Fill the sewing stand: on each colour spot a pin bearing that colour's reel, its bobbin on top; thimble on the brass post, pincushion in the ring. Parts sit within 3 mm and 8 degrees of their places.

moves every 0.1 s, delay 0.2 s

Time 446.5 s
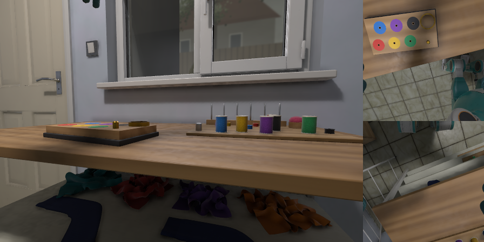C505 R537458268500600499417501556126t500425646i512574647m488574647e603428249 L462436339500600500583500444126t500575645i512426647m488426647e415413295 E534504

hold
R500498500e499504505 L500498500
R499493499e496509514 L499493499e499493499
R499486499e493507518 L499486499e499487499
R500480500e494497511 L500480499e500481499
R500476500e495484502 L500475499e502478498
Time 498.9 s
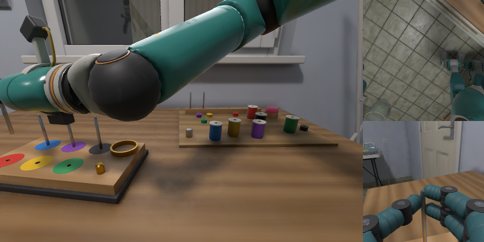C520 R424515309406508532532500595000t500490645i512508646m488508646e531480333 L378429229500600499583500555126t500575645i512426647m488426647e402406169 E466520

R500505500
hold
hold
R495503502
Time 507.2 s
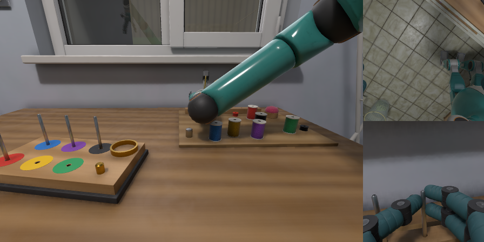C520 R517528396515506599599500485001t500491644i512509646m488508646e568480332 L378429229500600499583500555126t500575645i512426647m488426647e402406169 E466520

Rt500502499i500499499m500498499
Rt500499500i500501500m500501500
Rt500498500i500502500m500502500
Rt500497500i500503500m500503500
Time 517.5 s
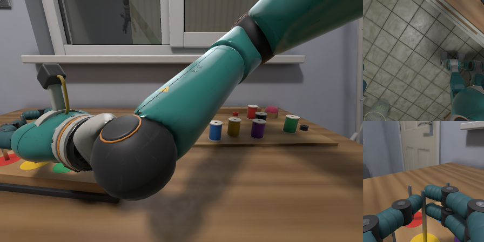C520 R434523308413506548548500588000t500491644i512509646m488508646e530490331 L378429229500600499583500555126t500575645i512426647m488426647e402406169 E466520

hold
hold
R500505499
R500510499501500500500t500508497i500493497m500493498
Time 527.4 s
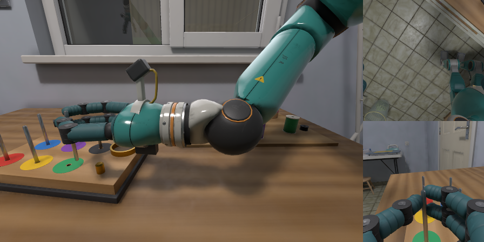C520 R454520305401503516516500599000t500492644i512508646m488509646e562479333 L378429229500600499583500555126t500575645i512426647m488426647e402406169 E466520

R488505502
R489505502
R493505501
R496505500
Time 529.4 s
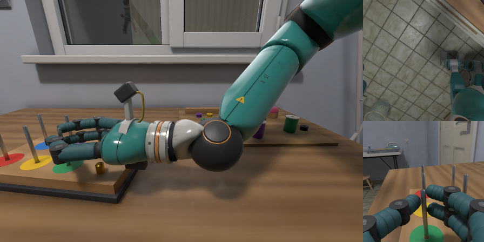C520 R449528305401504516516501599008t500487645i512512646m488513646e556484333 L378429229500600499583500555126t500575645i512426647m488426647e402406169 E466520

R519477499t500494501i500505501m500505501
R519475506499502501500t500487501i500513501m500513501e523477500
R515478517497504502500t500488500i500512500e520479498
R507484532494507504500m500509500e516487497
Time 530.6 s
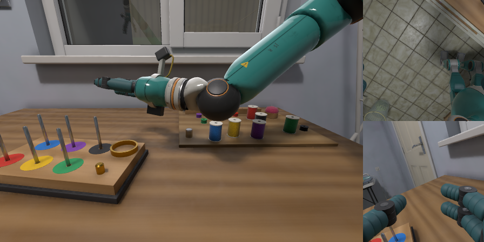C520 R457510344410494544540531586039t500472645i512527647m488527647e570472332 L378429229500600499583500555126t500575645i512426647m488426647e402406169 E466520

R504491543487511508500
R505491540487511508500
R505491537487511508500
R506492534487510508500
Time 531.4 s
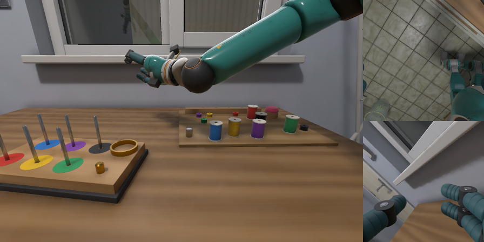C520 R462502379430496571549570552039t500472645i512527647m488527647e569469332 L378429229500600499583500555126t500575645i512426647m488426647e402406169 E466520

R509494517485509506500e499491500
R509495514485509506500
R509496510485509506500
R509495507485510505500
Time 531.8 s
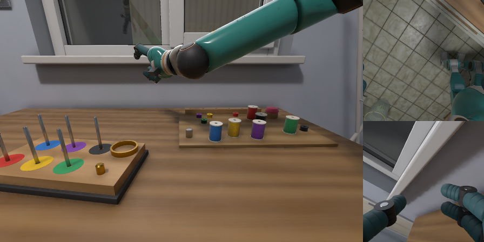C520 R466500387440506580547584528039t500472645i512527647m488527647e569465332 L378429229500600499583500555126t500575645i512426647m488426647e402407169 E466520

R510497503485510504500
R510497499485509505500
R511499496485509505500
R511499493485510504500
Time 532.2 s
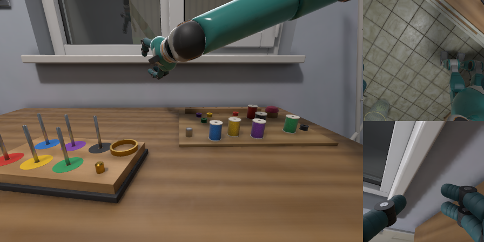C520 R471498389451521585542591502039t500472645i512527647m488527647e570461332 L378428229500600499583500555126t500575645i512426647m488426647e402406169 E466520

R511500490485510503500
R511501488485510503500
R512502485485510503500
R513502483485510503500
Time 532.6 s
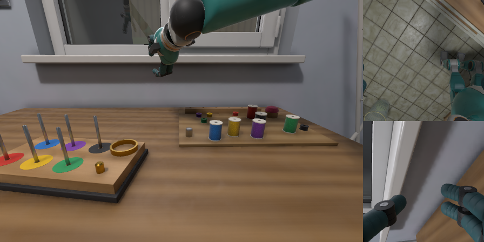C520 R476499386461537584534591476039t500472645i512527647m488527647e571457331 L378429229500600499583500555126t500575645i512426647m488426647e402406169 E466520

R513503481484510503500
R513505480484510502500
R513505478485510501500
R514506477485511501500
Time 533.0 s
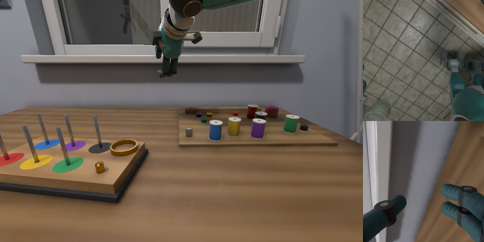C520 R481501378471555579525584451039t500472645i512527647m488527647e572454330 L378429229500600499583500555126t500575645i512426647m488426647e402406169 E466520

R515507477485511501500
R515507476485511501500
R515508476485511501500e501494498
R515509477485511501500e504492497
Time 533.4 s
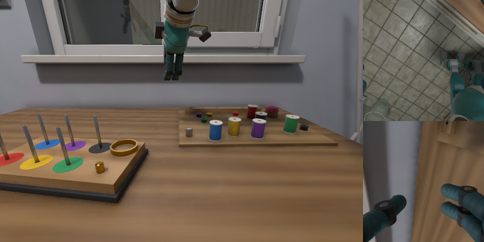C520 R488504367482571568514570430039t500472645i512527647m488527647e573452330 L378429229500600499583500555126t500575645i512426647m488426647e402406169 E466520

R517510477485511501500e504496497
R518510478486512501500e507499497
R518509480486512501500
R518512482485511500500
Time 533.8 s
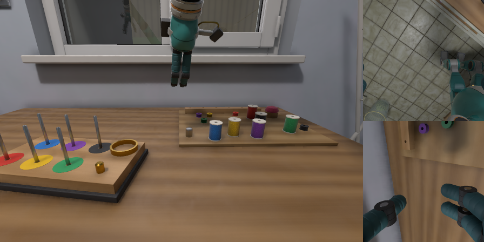C520 R495508356491584553500554416039t500472645i512527647m488527647e576450328 L378428229500600500583500555126t500575645i512426647m488426647e402405169 E466520

R519510484485511501500
R520510486485511501500
R520510487485511501500
R520510490485511500500
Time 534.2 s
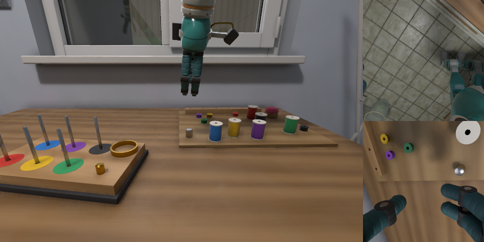C520 R504513348497594535484534407039t500472645i512527647m488527647e581450326 L378429229500600499583500555126t500575645i512426647m488426647e402406169 E466520

R521508493485511500500
R520507494485510500500
R518507495487509500500
R513509497490507500500
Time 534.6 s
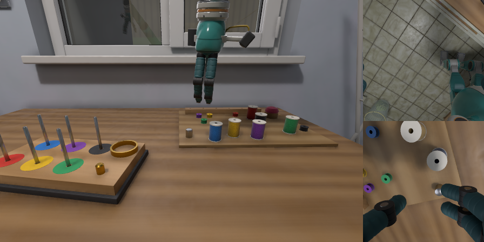C520 R512517343500599513468513406039t500472645i512527647m488527647e586450323 L378429229500600499583500555126t500575645i512426647m488426647e402406169 E466520

R508514498493504500500
R504519499497502500500
R501522499
R500515500
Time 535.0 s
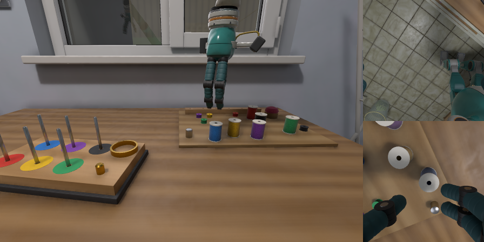C520 R517522342500600500460500409039t500472645i512527647m488527647e588451322 L378429229500600500583500555126t500575645i512426647m488426647e402406169 E466520

hold
hold
hold
R498509497
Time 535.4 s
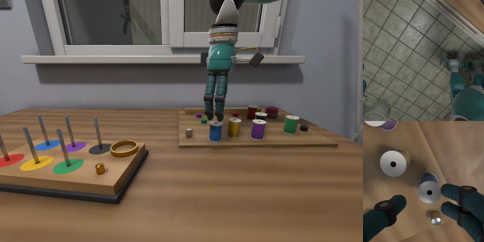C520 R517527341500600500459500409039t500472645i512527647m488527647e588452322 L378429229500600499583500555126t500575645i512426647m488426647e402406169 E466520

R497519494
R498520495
R500515499
R500509500
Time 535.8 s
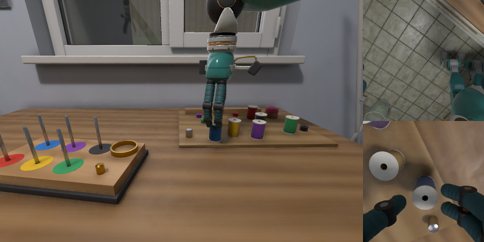C520 R517533340501600500459500409039t500472645i512527647m488527647e587455323 L378429229500600499583500555126t500575645i512426647m488426647e402406169 E466520

hold
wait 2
Rt500504500i500495500m500495500
hold
Rt500504500i500495500m500495500
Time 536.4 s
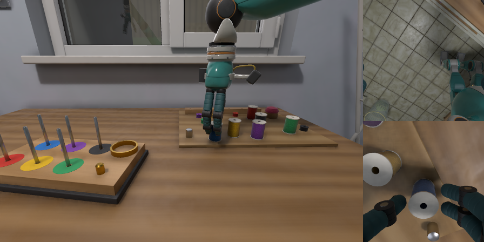C520 R517535340500600500459500409038t500472645i512527647m488527647e587456324 L378429229500600499583500555126t500575645i512426647m488426647e402406169 E466520

Rt500504500i500495500m500495500
Rt500504500i500495500m500495500
Rt500504500i500495500m500495500
Rt500501500i500499500m500499500
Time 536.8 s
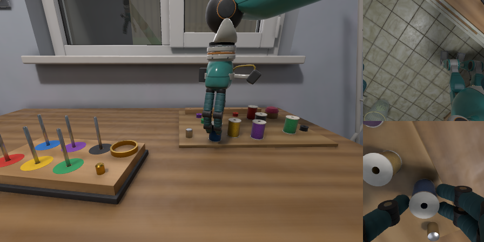C520 R517535340500600500459500409027t500477645i512521647m488521647e587456324 L378429229500600499583500555126t500575645i512426647m488426647e402406169 E466520

Rt500505499i500497499m500497499
Rt500509497i500494498m500494498
Rt500511496i500492497m500492497
R499498500m500492497
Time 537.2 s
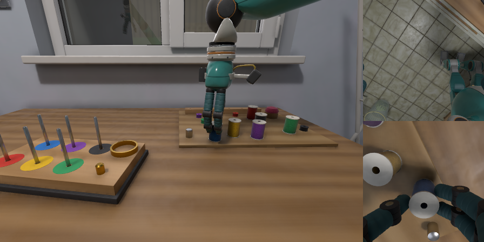C520 R517535340500600500459500409025t500478646i512520647m488520647e587455324 L378429229500600499583500555126t500575645i512426647m488426647e402406169 E466520

R495487499t500511496i500491497m500491497
R487476499e494491502
R471474497500500501500
R458478495500501501500
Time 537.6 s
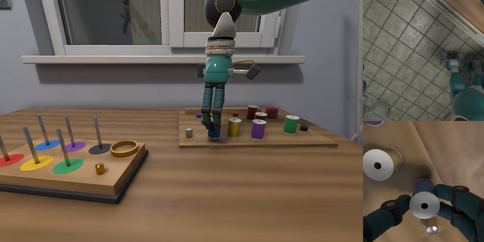C520 R514530340500600500459500409023t500479645i512519646m488519646e585454324 L378429229500600499583500555126t500575645i512426647m488426647e402406169 E466520

R457484494500508500500
R460488495500515500500
R458490495500517500500
R452490494499517500500e454502512
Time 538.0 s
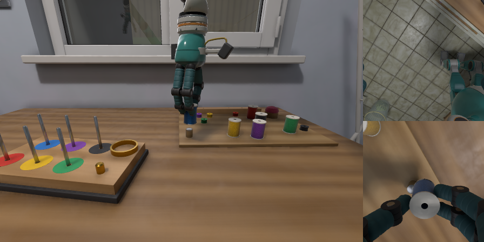C520 R497522338500600500449500414023t500479645i512519646m488519646e571454331 L378429229500600499583500555126t500575645i512426647m488426647e402406169 E466520

R448490493500515501500e449500509
R447491493500513501500e450498505
R447490494500513501500e450500502
R448492493500513500500e447500498
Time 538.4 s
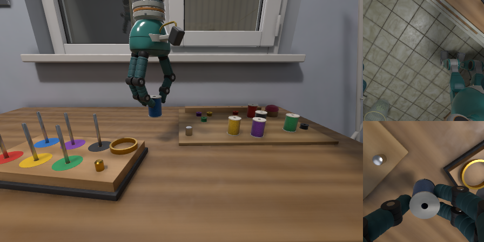C520 R475516335500600500431500428023t500479645i512519646m488519646e550453335 L378427229500600500583500555126t500575645i512426647m488426647e402405169 E466520

R448492493500512500500
R447489494501512501500
R448493493500512500500
R447491493500512501500
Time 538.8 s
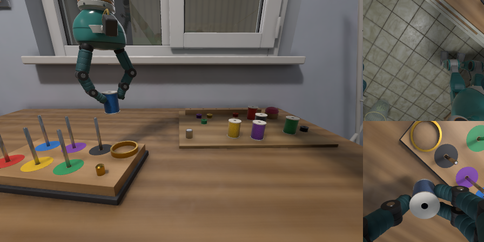C520 R461513331500600499420500441023t500479645i512519646m488519646e536454333 L389428226500600499582500557126t500575645i512426647m488426647e414405166 E466520

R449491493501512501500
R452492494501512500500
R461493495501510500500
R471495497500507501500
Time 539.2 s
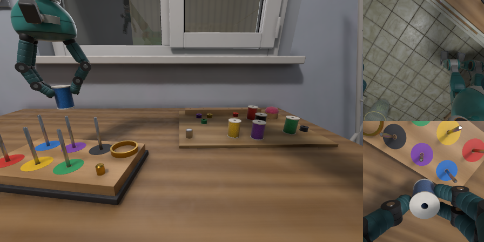C520 R430510329500600499409500458023t500479645i512519646m488519646e504455324 L378429229500600499583500555126t500575645i512426647m488426647e402406168 E466520

R484497499500504501500
hold
hold
hold
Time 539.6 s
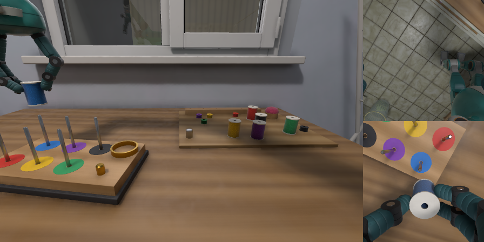C520 R422509328500600499407500464023t500479645i512519646m488519646e496455318 L378429229500600499583500555126t500575645i512426647m488426647e402406169 E466520

hold
R505504493e506496505
R509507486
R509508487
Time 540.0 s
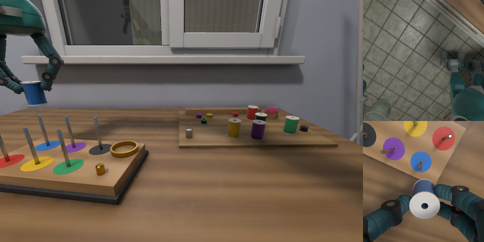C520 R422509327500600500407500464023t500479645i512519646m488519646e497455319 L378429229500600499583500555126t500575645i512426647m488426647e402406168 E466520

R506508491
R503508496500500500500
R501507499
R500505500
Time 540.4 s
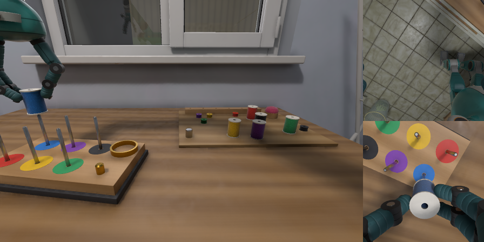C520 R425513323500600500407500464023t500479645i512519646m488519646e500455321 L378429229500600500583500555126t500575645i512426647m488426647e402406169 E466520

hold
hold
hold
R500511500
R500522500
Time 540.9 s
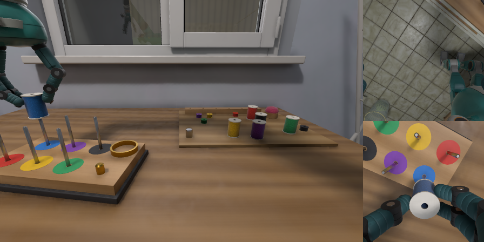C520 R425514323500600500407500464023t500479645i512519646m488519646e500456321 L378429229500600499583500555126t500575645i512426647m488426647e402406169 E466520

R500529499
R499528499
R499524500
R500517501t500508498i500493498m500493498
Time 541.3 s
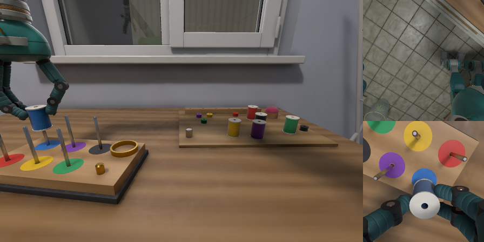C520 R425523323500600500407500464023t500479645i512519646m488519646e500462322 L378429229500600499583500555126t500575645i512426647m488426647e402406169 E466520

R501509500t500503499i500498499m500498499
R500504500t500499500i500501500m500501500
R500501500t500498500i500502500m500502500
Rt500497500i500503500m500503500
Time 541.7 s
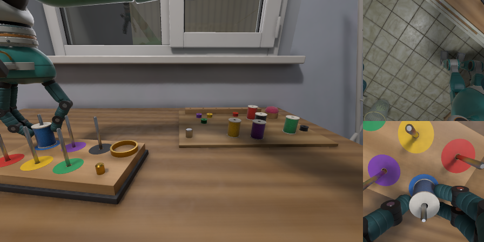C520 R425530323500600500407500464025t500478645i512520646m488520647e500465322 L378429229500600499583500555126t500575645i512426647m488426647e402406169 E466520

Rt500496500i500504500m500504500
Rt500495500i500505500m500505500
Rt500497500i500504500m500504500
R500498500
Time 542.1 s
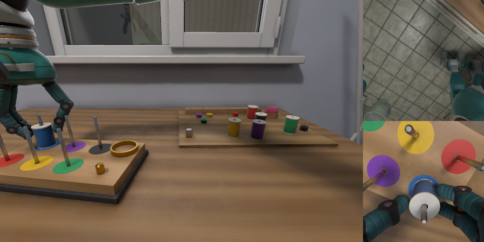C520 R425530323500600500407500464032t500474645i512523646m488524647e500465322 L378429229500600499583500555126t500575645i512426647m488426647e402406169 E466520

R500486500
R500470500e501481500
R505458502e504473502
R512454503t500499500i500501500m500501500
